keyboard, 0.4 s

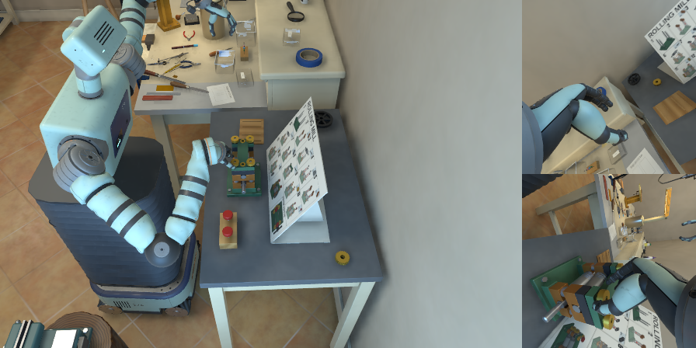R -97 950 888, 51 85 11, -19 -1 98, 24, tips 13 15 105, 11 66 108, 5 36 62. L -138 731 1308, 0 100 1, -99 0 -14, 48, tips 13 -9 104, 17 -69 106, 4 -70 105. Base. Camera 1113, 0 75 66, 100 0 0

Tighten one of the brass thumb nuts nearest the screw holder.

R> d17 r31 s6 e1 x5
